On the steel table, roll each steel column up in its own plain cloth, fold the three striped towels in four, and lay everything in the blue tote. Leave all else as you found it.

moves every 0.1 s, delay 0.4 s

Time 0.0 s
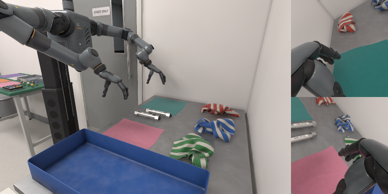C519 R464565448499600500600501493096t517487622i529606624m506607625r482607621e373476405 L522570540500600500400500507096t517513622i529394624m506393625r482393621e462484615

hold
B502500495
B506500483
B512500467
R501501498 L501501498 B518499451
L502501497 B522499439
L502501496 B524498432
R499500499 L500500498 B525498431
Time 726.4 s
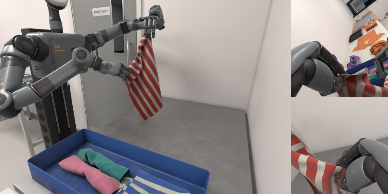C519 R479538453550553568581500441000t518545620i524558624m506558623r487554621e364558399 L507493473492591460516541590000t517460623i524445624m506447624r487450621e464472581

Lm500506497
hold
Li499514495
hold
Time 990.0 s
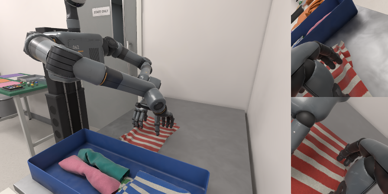C519 R524604430502600502552497585071t517503623i528591625m506591625r483591621e441514379 L497603448499600498552503586071t516497624i528410625m506409625r483409621e501539555

R500509500 L500508500
R500506500e502502503 L500507500
R499506500e501501502 L500506500
Re500503501 Lt501501500
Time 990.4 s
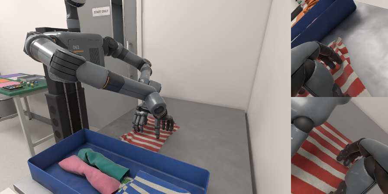C519 R525610430501600501552499585071t517503623i528591625m506591625r483591621e442517381 L497609447498600498552503586071t516497624i528410625m506409625r483409621e500541553

hold
hold
Li500499500
Rt500504500i500498500m500499500r500495500 Li500501500r500503500
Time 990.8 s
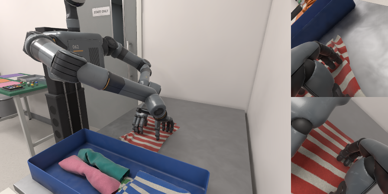C519 R525611431501600501552498585072t517502623i528591625m506591624r483591621e443518382 L497611447499600498552502586071t516497624i528410625m506409625r483409621e499542552

Rt500510500i500495500m500497500r501494500 Lt501490500i500506500m500503499r500505500
Rt500516500i499492500m500495500 Lt501480499i499511500m500506499
Rt500516500i499492500m500495500r500496500 Lt502472498i499515500m500509499r500504500
Rt501518499i499491500m500493500r500496500 Lt502475497i499514499m500510500r501506500
Rt501511500m500494500r501494500 Lt501486498i499511499m500510500r501511500
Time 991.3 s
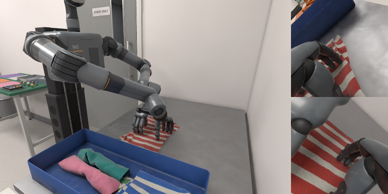C519 R525611431501600501552499585071t517503623i527590625m506591624r484588621e443518382 L497611447499600498552502585071t516497624i528410625m506409625r484411621e500542552

Rt501506500m500494500r501493500 L501503500t500496499i499508499m500510500r501513500
Ri500497500m500495500r501493500 Lt500502501m500508500r501512500
Rm500496500r501494500 Lt500504501r501509500
Rt501500500
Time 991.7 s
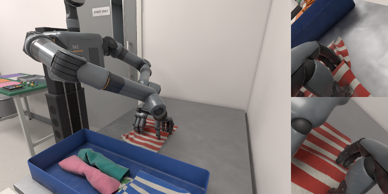C519 R525611430501600500552499585052t516515623i527581625m506585624r484583621e443518382 L497611447499600498552502585036t518473623i526423625m506418624r484416621e499542552

Rt500498500i500501500m500500501r500501500 Lt499507501i500498501m500498501r500499500
Rt500493501i500505500m500504501r499507500 Lt499514501i501491501m500491501r499489500
R499506500t500490501i501507500m500506500r499510500 Lt499518502i501486501m500488501r499488500
Rt500489501i501507500m500506500 Lt500517501i501486500m500490500r499487500
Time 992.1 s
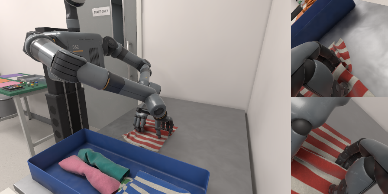C519 R525611430501600501552499585041t517520623i526577625m506579624r485575621e443518382 L497611447499600497552503585025t518471622i526430624m506429624r485431621e499542552

Rt500489500m500505500 Lt500514500i501489500
Rt501491500m500503500 Lt501511500
Rt501492500 Lt501508499i500499500m500499500
Rt501499500i500498500m500498500r500498500 Lt501500500i500503500m500502500r500501500
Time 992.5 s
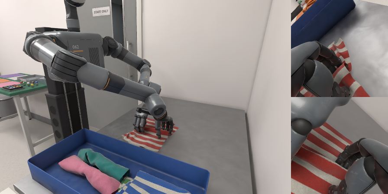C519 R525611431501600501552499585049t516516623i527582625m506582624r484582621e443518382 L497611447499600497552503586047t516483624i527421625m506419625r485422621e499542552

Rt501507500i500497500m500499500r500495500 Lt500493500i500502500m500501500r500504500
Rt501517499i499492500m500496500 Lt501483499i500506500m500504499
Rt502526497i499488499m500494500 Lt501474498i499511500m500506499
Rt502528495i499487498m500493499r500498500 Lt502472496i499515499m500508499r500503500
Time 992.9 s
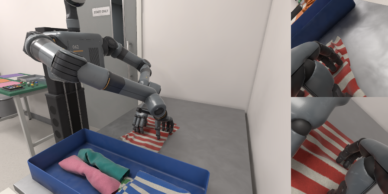C519 R525611431501600501552499585061t517508623i527584625m506585624r484584621e443518382 L497611447499600498552502586063t517494623i527414625m506416625r484416621e499542552

Rt501519496i499489498m500492499r500495500 Lt502480496i499513498m500509499r501506500
Rt500506500i500494500m500493500r501492500 Lt501492499i499509499m500508500r501509500
Rt499496502i500498501r501492500 Lt500501501i500504500m500506500r501510500
Rt499494503r501493500 Lt499505502r501508500
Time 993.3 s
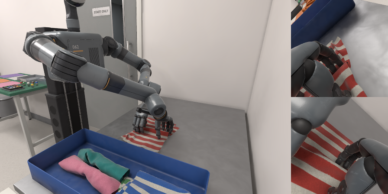C519 R525611430501600500552499585043t517520623i526577625m506581624r485579621e443518382 L497611447499600498552502586045t517481623i527419625m506420624r484420621e499542552

Rt499494502m500498501r500494500 Lt499506502i500500501m500503501r501506500
Rt500495502i500501501m500499501r500497500 Lt499505501m500501500r500502500
Rt500490502i500505501m500502501r500503500 Lt499509502i500496501m500497501r500496500
Rt499485502i501508501m500505501r499509500 Lt500513501i501492500m500492500r499490500
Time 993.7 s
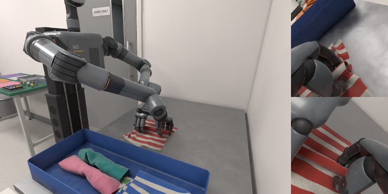C519 R525611431501600502552498585018t518536621i525568623m506573623r485572621e443519382 L497611447499600497552503586017t518464620i526431624m506430624r485428621e499542552

Rt499484502i501509501m500506501r499510500 Lt500514501i501491500m500491500r499490500
Rt499485501i501508500m500506500 Lt500513500i501492500m500494500
Rt500487501i501506500 Lt500510500i500495500
Rt500488500m500503500 Lt500508501i500497501
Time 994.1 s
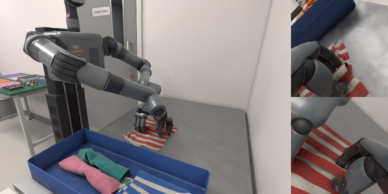C519 R525611431501600502552498585024t518531622i526569624m506572624r485569621e443519382 L497611447499600497552503586025t517472623i526431624m506430624r485431621e499542552

Lt500506501
Rt500501500i500500499r500496500 Lt500499501r500503500
Rt501512499i500495499m500498500 Lt501488499i500505499m500503499r500505500
Rt502523497i499490499m500495499 Lt502477496i499511498m500505499
